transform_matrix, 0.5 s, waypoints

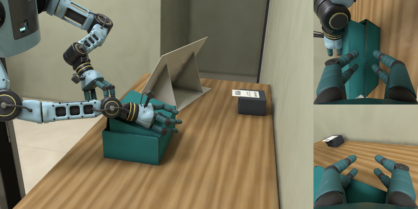R 660 -144 122, 91 27 -30, 24 -96 -12, 40, tips 19 -28 131, 19 28 131, -19 28 131, -19 -28 131. L 408 -77 142, 58 -43 -70, -73 10 -67, 30, tips 19 23 131, 19 -23 131, -19 -26 131, -19 23 131. Base. Camera 709 -1193 636, -9 91 -40, 99 11 1
right matrix: 0.323 0.245 0.914 0.660 -0.039 -0.962 0.271 -0.144 0.946 -0.124 -0.301 0.122; gripper: 0.040; thumb: 0.019 -0.028 0.131; index: 0.019 0.028 0.131; middle: -0.019 0.028 0.131; ring: -0.019 -0.028 0.131
left matrix: -0.359 -0.733 0.577 0.408 -0.898 0.104 -0.427 -0.077 0.253 -0.672 -0.696 0.142; gripper: 0.030; thumb: 0.019 0.023 0.131; index: 0.019 -0.023 0.131; middle: -0.019 -0.026 0.131; ring: -0.019 0.023 0.131
base: 0.000 0.000 0.000

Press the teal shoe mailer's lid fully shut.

right matrix: 0.467 0.217 0.857 0.662 -0.064 -0.958 0.278 -0.151 0.882 -0.185 -0.433 0.135
left matrix: -0.308 -0.846 0.434 0.452 -0.905 0.119 -0.409 -0.054 0.295 -0.519 -0.802 0.171; gripper: 0.031; thumb: 0.019 0.024 0.131; middle: -0.019 -0.023 0.131; ring: -0.019 0.023 0.130
